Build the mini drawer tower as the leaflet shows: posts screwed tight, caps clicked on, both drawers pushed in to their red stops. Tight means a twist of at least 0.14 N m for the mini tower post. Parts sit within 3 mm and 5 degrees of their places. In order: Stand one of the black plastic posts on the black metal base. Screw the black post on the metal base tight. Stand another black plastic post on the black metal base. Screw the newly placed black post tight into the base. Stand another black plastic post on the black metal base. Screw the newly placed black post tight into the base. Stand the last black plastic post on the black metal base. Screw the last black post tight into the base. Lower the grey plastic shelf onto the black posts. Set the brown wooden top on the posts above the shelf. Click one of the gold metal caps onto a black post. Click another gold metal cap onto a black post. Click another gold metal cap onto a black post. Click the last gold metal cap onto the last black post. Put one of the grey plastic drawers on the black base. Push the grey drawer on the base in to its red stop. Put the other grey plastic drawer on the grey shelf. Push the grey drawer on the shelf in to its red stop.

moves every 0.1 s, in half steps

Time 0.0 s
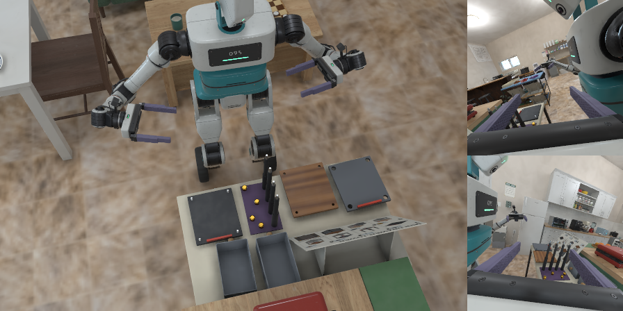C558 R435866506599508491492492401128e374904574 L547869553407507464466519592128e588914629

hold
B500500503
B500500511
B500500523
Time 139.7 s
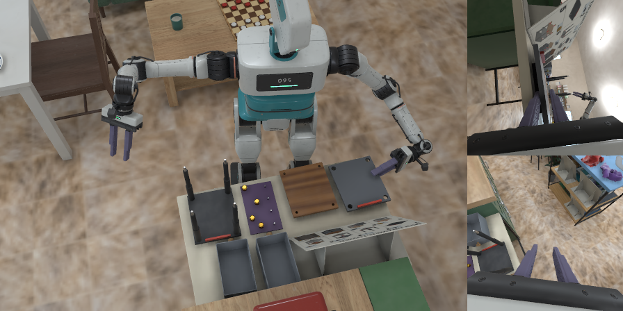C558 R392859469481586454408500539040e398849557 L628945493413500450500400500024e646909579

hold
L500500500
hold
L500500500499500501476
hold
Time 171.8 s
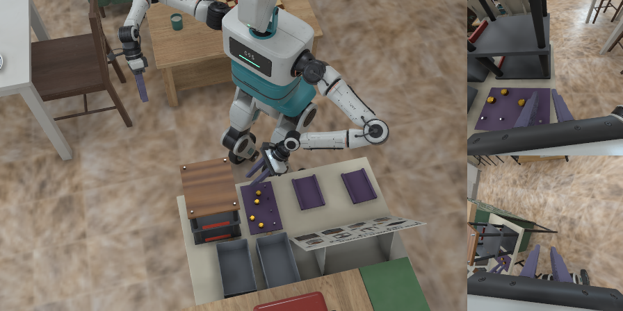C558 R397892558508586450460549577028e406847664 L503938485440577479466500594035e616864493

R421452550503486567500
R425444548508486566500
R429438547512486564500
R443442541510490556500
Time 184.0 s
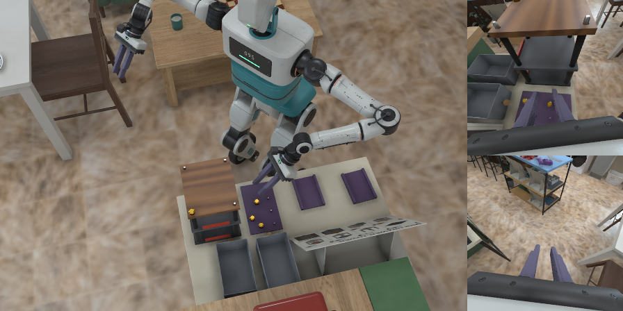C558 R374873573455577455429500571028e411848674 L511920467441577475461500592036e623853498

L529600520500508500500
L525584515501506499500
L518562514501506499500
L510538508
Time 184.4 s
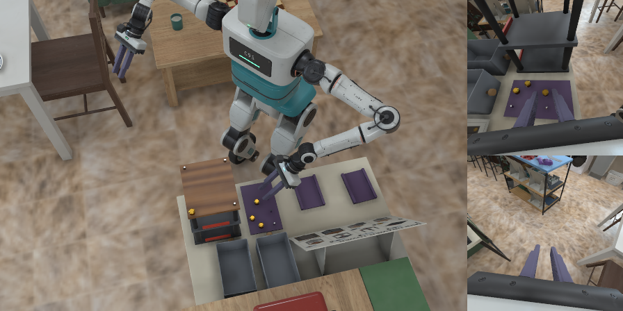C558 R374873573455577455429500571028e411848674 L516936470440577478466500594036e624854499

hold
L501502501
hold
hold
L490512492
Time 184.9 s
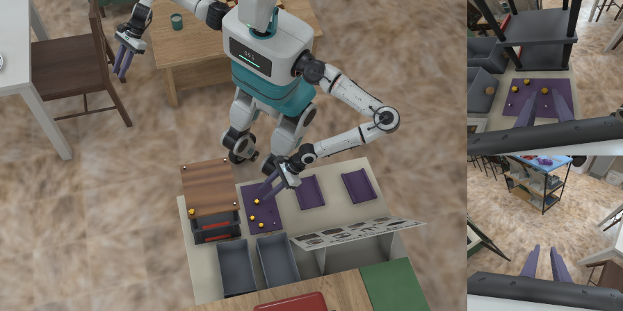C558 R374873573455577455429500571028e411848674 L516937470440577478466500594036e624854499

L480526486499500501497
L474534486
L474534489
L475532490500500500500e473522479
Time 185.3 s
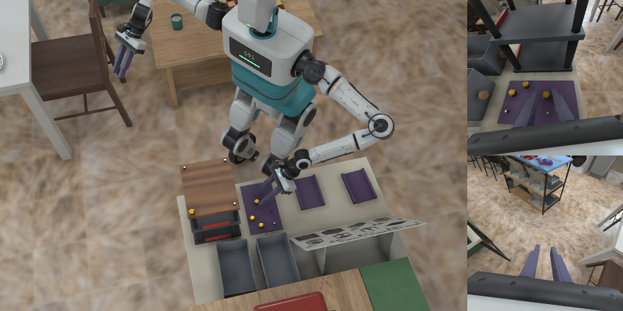C558 R374873573455577455429500571028e411848673 L511944467440577478466500594036e619861495

L479528492e475516482
L488514495e486510491
L497506500e496506498
hold
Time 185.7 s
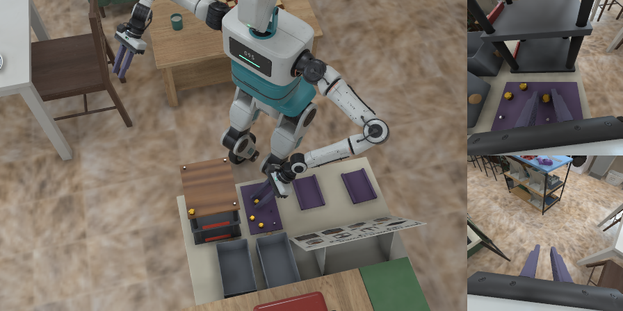C558 R374873573455577455429500571028e411848674 L508947466440577478466500594033e616863492

hold
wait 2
L500500500500500500466
hold
hold
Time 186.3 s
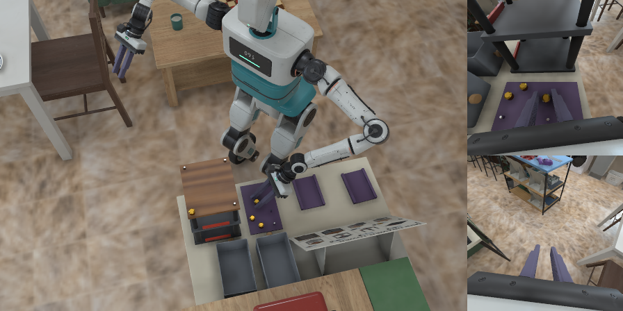C558 R374873573455577455429500571028e411848674 L508947466440577478466500594032e616863492

hold
hold
hold
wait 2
L500482500
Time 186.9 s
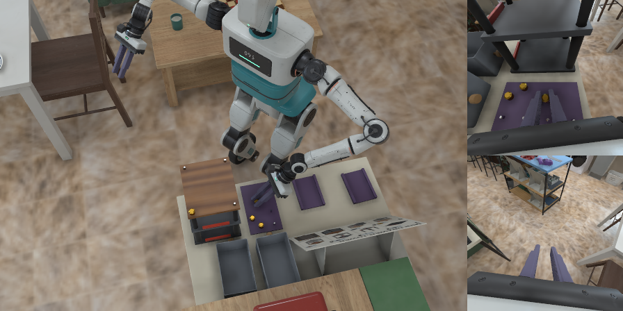C558 R374873573455577455429500571028e411848674 L508947466440577478466500594019e616863492

L499462499
L499446490500498500500
L498434477500494500500
L498420462500490500500
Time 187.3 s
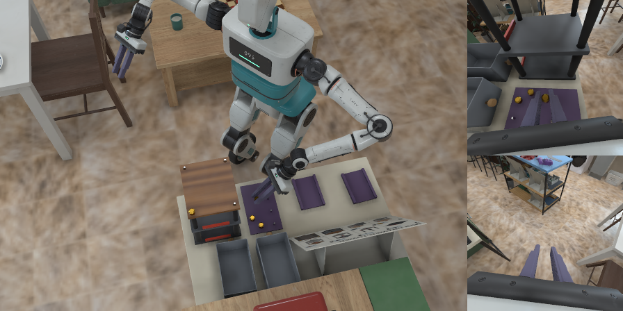C558 R374873573455577455429500571028e411848674 L508934462440577476463500593019e618859494

L496410447500488500500
L495404440500488500500
L496400439500486500500
L495400440500486500500
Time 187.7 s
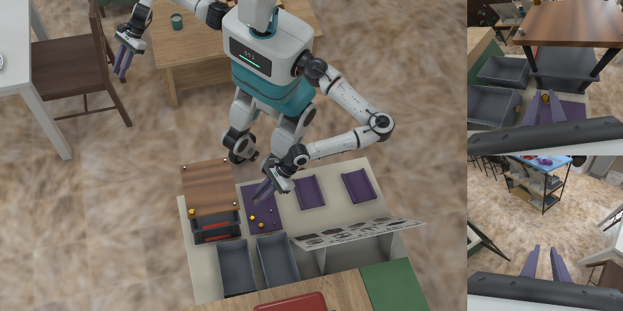C558 R374873573455577455429500571028e411848674 L507912450443577470454500589019e617856493

L495400440500486500500
L492400440499486501500
L485402444499484501500
L463408456500484500500e439490458
